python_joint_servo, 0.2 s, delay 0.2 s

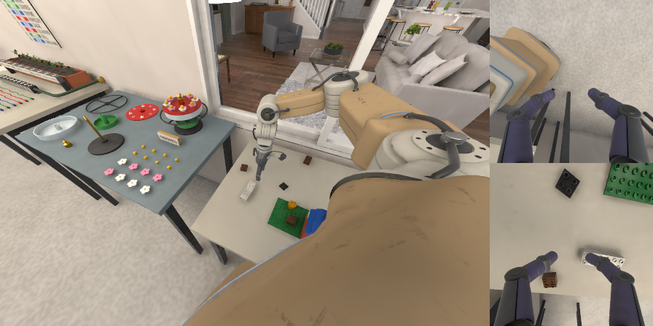R joints 83 56 -104 92 -68 -5 7, 366 -409 68, -1 2 -100, -48 88 2, 43, tips 0 -30 146, 0 30 146. L joints 99 59 -114 130 -74 -8 23, 277 342 133, 0 0 -100, 73 68 0, 51, tips 0 34 146, 0 -33 146. Torso joints 492. Base. Head -42 48. Camera 80 -53 639, 49 -45 -75, -67 -74 0
right.servo_j([1.443, 0.984, -1.824, 1.605, -1.189, -0.079, 0.118])
right.gripper.move(0.043)
right.move_thumb(0.000, -0.030, 0.146)
right.move_index(0.000, 0.030, 0.146)
left.servo_j([1.736, 1.024, -1.997, 2.272, -1.290, -0.137, 0.395])
left.gripper.move(0.051)
left.move_thumb(0.000, 0.034, 0.146)
left.move_index(0.000, -0.033, 0.146)
torso.move(0.492)
base.move(0.000, 0.000, 0.000)
head.move(-0.734, 0.839)

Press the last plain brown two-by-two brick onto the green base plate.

right.servo_j([1.468, 0.690, -1.855, 1.075, -1.194, 0.084, -0.154])
left.servo_j([1.736, 1.026, -1.997, 2.275, -1.290, -0.138, 0.396])
left.gripper.move(0.052)
left.move_thumb(0.000, 0.034, 0.145)
base.move(0.000, 0.000, 0.001)
